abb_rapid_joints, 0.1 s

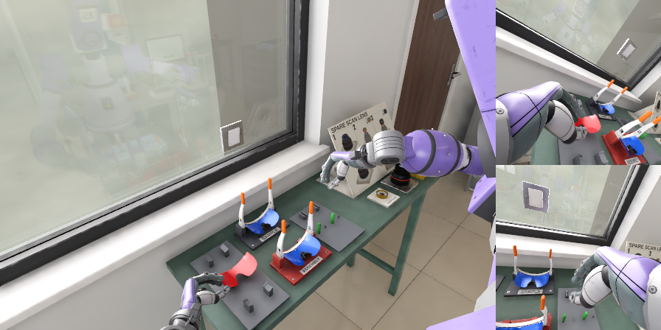R joints 30 72 -14 130 38 -76 85, 460 -321 234, 30 22 -93, 81 -58 12, 17, tips 15 30 125, 23 62 126, 6 63 125, -10 40 66. L joints 42 28 -23 76 97 -53 5, 536 82 117, -17 -89 -42, -98 19 0, 16, tips 15 -31 124, 23 -62 125, 6 -62 125, -10 -40 66. Torso joints 510. Base. Camera 137 398 759, 57 -64 -51, -77 -64 -6
T_ROB_R: MoveAbsJ [30.1,71.8,-13.6,129.8,38.5,-75.9,84.8], vmax, fine, tool0;
T_ROB_R: g_MoveTo 17.0;
T_ROB_R: Set_thumb [15.1,30.4,124.8];
T_ROB_R: Set_index [23.5,62.2,125.8];
T_ROB_R: Set_middle [6.1,62.7,125.3];
T_ROB_R: Set_ring [-9.9,40.3,66.5];
T_ROB_L: MoveAbsJ [42.0,28.2,-23.5,75.6,96.9,-52.8,4.6], vmax, fine, tool0;
T_ROB_L: g_MoveTo 15.8;
T_ROB_L: Set_thumb [14.7,-31.3,124.2];
T_ROB_L: Set_index [23.2,-62.3,125.0];
T_ROB_L: Set_middle [6.1,-61.9,124.8];
T_ROB_L: Set_ring [-9.8,-39.8,66.3];
Set_torso [509.7];
Set_base [0.0,0.0,0.0];

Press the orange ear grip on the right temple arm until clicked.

T_ROB_R: MoveAbsJ [8.6,79.6,0.8,132.6,34.3,-66.7,101.6], vmax, fine, tool0;
T_ROB_R: g_MoveTo 17.4;
T_ROB_R: Set_thumb [15.0,30.4,124.7];
T_ROB_R: Set_index [23.5,62.4,125.8];
T_ROB_R: Set_middle [6.1,62.7,125.8];
T_ROB_R: Set_ring [-9.9,40.1,66.9];
T_ROB_L: MoveAbsJ [42.1,28.3,-23.6,75.7,96.7,-52.8,4.9], vmax, fine, tool0;
T_ROB_L: g_MoveTo 16.0;
T_ROB_L: Set_thumb [14.7,-31.4,124.2];
T_ROB_L: Set_middle [6.0,-61.5,124.8];
T_ROB_L: Set_ring [-9.8,-39.8,65.9];
Set_base [0.1,0.1,0.0];
